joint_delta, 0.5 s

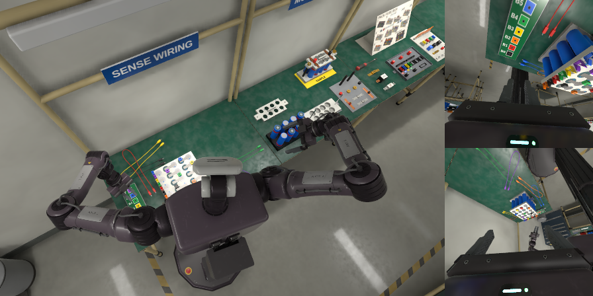R joints 32 147 -62 122 -19 68 46, 268 -420 532, 23 63 -74, -94 34 0, 110. L joints 67 62 -95 86 -84 19 -37, 328 320 231, -47 -30 -83, 54 -84 0, 24. Torso joints 916. Base. Camera -112 92 1560, 38 -20 -91, -33 -94 7

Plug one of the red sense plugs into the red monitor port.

R504506499506500500499500 L499505500504502499499500 B532482427
